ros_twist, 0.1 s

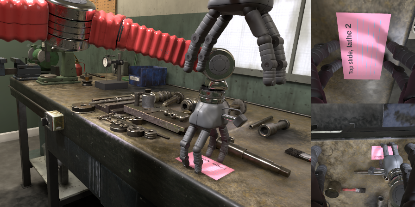R 539 -75 252, 0 0 -100, 0 100 0, 126, tips 18 -74 147, 18 74 147, -18 74 147, -18 -74 147. L 648 29 15, 0 0 -100, -100 0 0, 74, tips 18 45 147, 18 -45 147, -18 -45 147, -18 45 147. Camera 173 -294 287, 66 71 -24, 74 -67 6

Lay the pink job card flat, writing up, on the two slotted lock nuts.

right_twist: {linear: {x: 0.000, y: 0.000, z: 0.000}, angular: {x: 0.00, y: 0.00, z: 0.00}}
right_gripper: {position: 0.126}
right_thumb: {thumb_x: 0.000, thumb_y: 0.000, thumb_z: 0.000}
right_index: {index_x: 0.000, index_y: 0.000, index_z: 0.000}
right_middle: {middle_x: 0.000, middle_y: 0.000, middle_z: 0.000}
right_ring: {ring_x: 0.000, ring_y: 0.000, ring_z: 0.000}
left_twist: {linear: {x: 0.000, y: 0.000, z: 0.000}, angular: {x: 0.00, y: 0.00, z: 0.00}}
left_gripper: {position: 0.070}
left_thumb: {thumb_x: 0.000, thumb_y: -0.028, thumb_z: -0.010}
left_index: {index_x: 0.000, index_y: 0.037, index_z: -0.003}
left_middle: {middle_x: 0.000, middle_y: 0.037, middle_z: -0.003}
left_ring: {ring_x: 0.000, ring_y: -0.038, ring_z: -0.002}
